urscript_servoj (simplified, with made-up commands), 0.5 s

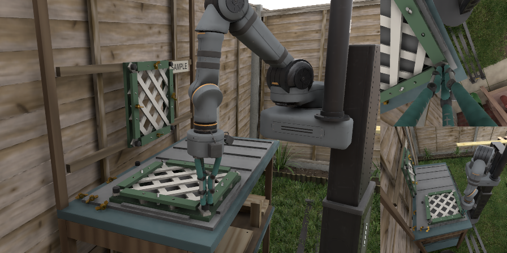R joints -87 27 41 133 -2 7 -59, 205 394 72, 0 0 -100, -89 -46 0, 9. Torso joints 864. Base. Camera -268 1095 476, 58 -78 -22, -80 -60 -1
servoj([-1.5233, 0.4768, 0.7159, 2.3205, -0.0417, 0.1214, -1.0243])
rq_move(237)
set_torso([0.864])
set_base([0.000, 0.000, 0.0000])

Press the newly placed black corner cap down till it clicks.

servoj([-1.5233, 0.4742, 0.7812, 2.2891, -0.0366, 0.0871, -1.0094])
rq_move(236)
set_torso([0.863])
set_base([0.000, 0.000, 0.0002])
